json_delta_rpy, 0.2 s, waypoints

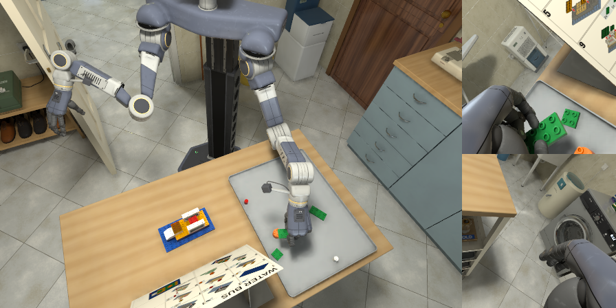R 470 -399 1041, 0 0 -100, 100 0 0, 96, tips 15 -12 123, 21 106 124, 4 106 125, -13 107 122, -28 104 102. L 552 511 958, 1 1 -100, -92 -40 -1, 8, tips 17 -31 106, 18 -63 107, 6 -45 63, -10 -42 56, -22 -41 51. Base. Camera 912 404 1845, -55 -18 -82, -36 93 4

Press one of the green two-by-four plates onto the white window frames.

{"right": {"position": {"x": 0.1, "y": 0.0, "z": -0.1}, "rotation": {"roll": 0.1, "pitch": 0.0, "yaw": 0.0}}, "left": {"position": {"x": 10.8, "y": -45.5, "z": 6.1}, "rotation": {"roll": -0.4, "pitch": 0.2, "yaw": -9.0}, "grip": 0.00, "thumb": {"thumb_x": 0.0, "thumb_y": -3.0, "thumb_z": -1.0}, "index": {"index_x": 0.0, "index_y": 3.0, "index_z": -1.0}, "middle": {"middle_x": 0.0, "middle_y": 0.0, "middle_z": -0.1}, "ring": {"ring_x": -0.1, "ring_y": -0.3, "ring_z": -0.2}, "little": {"little_x": 0.5, "little_y": 0.2, "little_z": 0.2}}, "base": {"forward": 0.0, "left": 0.1, "turn_left": 0.0}}
